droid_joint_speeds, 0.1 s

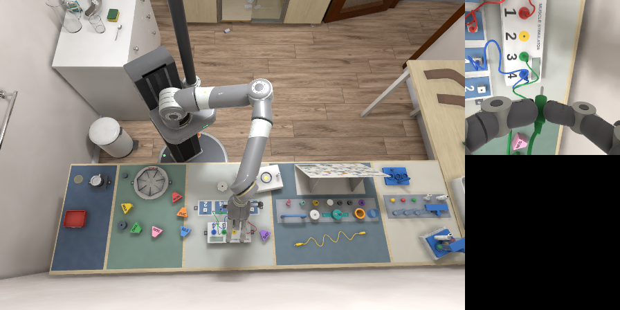R joints -61 76 -92 112 54 79 -39, 615 -47 1105, 22 -27 -94, 79 -51 33, 5, tips 0 -17 159, 30 93 177, 0 11 161, -30 93 177. Torso joints 899. Base. Camera 673 -141 2279, -25 21 -94, 57 82 3

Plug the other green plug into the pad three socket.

[-0.11, 0.00, 0.20, -0.29, -0.36, 0.04, -0.15, 1.00, 0.000, 0.000, 0.000, 0.000, 0.000, 0.000, 0.000, 0.000, 0.000, 0.000, 0.000, 0.000, 0.001, 0.000, 0.000, 0.00]
